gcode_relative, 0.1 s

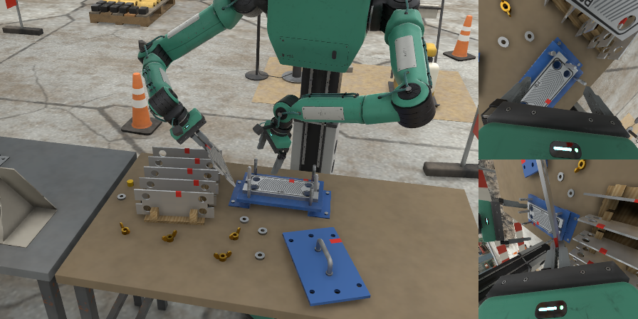R 436 -261 1085, -29 56 -78, 47 -63 -62, 4. L 360 -77 1033, -7 -29 -96, -73 -63 24, 110. Base. Camera 1679 280 1879, -80 -28 -53, -34 94 1

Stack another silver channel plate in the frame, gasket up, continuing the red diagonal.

T1 G91 G1 X-1.4 Y6.4 Z1.2 A0.8 B1.7 C-3.2 S0.0
T2 G91 G1 X9.7 Y-10.8 Z9.3 A-3.2 B2.3 C7.8 S110.0
